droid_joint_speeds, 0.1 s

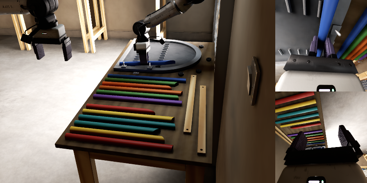R joints 65 7 -85 93 65 -92 84, 443 74 298, 0 0 -100, 0 -100 0, 94. L joints -32 53 -76 114 -33 -65 8, -89 264 48, 15 8 -99, 99 -1 15, 21. Torso joints 619. Base. Camera 1254 589 669, -83 -23 -50, -24 97 -6

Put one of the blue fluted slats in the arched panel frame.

[0.00, 0.00, 0.00, 0.00, 0.00, 0.00, 0.00, 0.00, 0.01, -0.04, 0.00, -0.03, 0.00, 0.00, -0.01, 1.00, 0.000, 0.000, 0.000, 0.00]
